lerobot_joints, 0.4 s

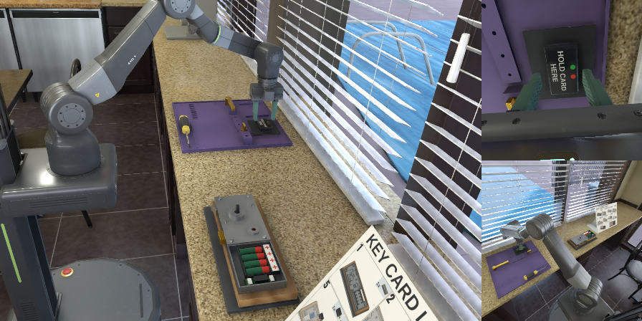R joints -20 57 55 0 67 112, 695 157 926, 0 0 -100, 100 -5 0, 55. Torso joints 481. Base. Camera 261 -1140 1544, 23 83 -51, 97 -24 5
{"j1.pos": -19.6, "j2.pos": 57.5, "j3.pos": 55.1, "j4.pos": -0.2, "j5.pos": 67.4, "j6.pos": 112.3, "grip.pos": 50, "t1.pos": 481.0, "forward.pos": 0.0, "left.pos": 0.0, "turn_left.pos": 0.0}

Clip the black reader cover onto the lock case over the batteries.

{"j1.pos": -19.6, "j2.pos": 58.3, "j3.pos": 55.3, "j4.pos": -0.2, "j5.pos": 66.4, "j6.pos": 112.3, "grip.pos": 50, "t1.pos": 480.9, "forward.pos": -0.1, "left.pos": 0.0, "turn_left.pos": 0.0}
